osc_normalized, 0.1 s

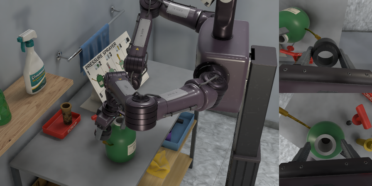R 444 12 975, 25 14 -96, 48 -88 0, 79. L 472 182 1053, 28 -8 -96, 30 95 0, 66. Base. Camera 77 1443 2220, 16 -79 -60, -98 -20 1

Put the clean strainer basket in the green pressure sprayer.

[-0.002, -0.003, -0.002, 0.000, 0.000, 0.000, -0.46, 0.000, 0.000, 0.000, 0.000, 0.000, 0.000, -0.03, 0.000, 0.000, 0.000]
